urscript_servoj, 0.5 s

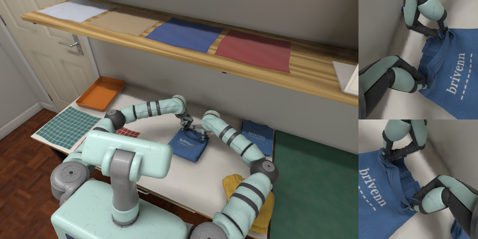R joints 98 48 -74 88 99 -87 78, 613 -88 864, -24 -4 -97, 95 19 -24, 1, tips 12 29 106, 18 42 106, 4 43 105. L joints 94 34 -61 73 99 -90 48, 630 25 864, -20 14 -97, -79 56 25, 0, tips 14 -32 105, 18 -44 106, 4 -43 105. Torso joints 145. Base. Camera 7 -157 1641, 64 22 -74, 38 -92 5
servoj([1.7043, 0.8362, -1.2866, 1.5286, 1.7267, -1.5169, 1.3584]) # right
rq_move(251) # right
set_thumb([0.012, 0.029, 0.106]) # right
set_index([0.018, 0.042, 0.106]) # right
set_middle([0.004, 0.043, 0.105]) # right
servoj([1.6345, 0.5960, -1.0728, 1.2655, 1.7311, -1.5687, 0.8441]) # left
rq_move(255) # left
set_thumb([0.014, -0.032, 0.105]) # left
set_index([0.018, -0.044, 0.106]) # left
set_middle([0.004, -0.043, 0.105]) # left
set_torso([0.145])
set_base([0.000, 0.000, 0.0000])

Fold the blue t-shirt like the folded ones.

servoj([1.7701, 0.8658, -1.2743, 1.5598, 1.8137, -1.5840, 1.3910]) # right
rq_move(255) # right
set_thumb([0.019, 0.072, 0.079]) # right
set_index([0.015, 0.015, 0.089]) # right
set_middle([0.004, 0.029, 0.097]) # right
servoj([1.6910, 0.6327, -1.0604, 1.3105, 1.8104, -1.6411, 0.8984]) # left
set_thumb([0.019, -0.075, 0.078]) # left
set_index([0.014, -0.014, 0.088]) # left
set_middle([0.004, -0.030, 0.097]) # left
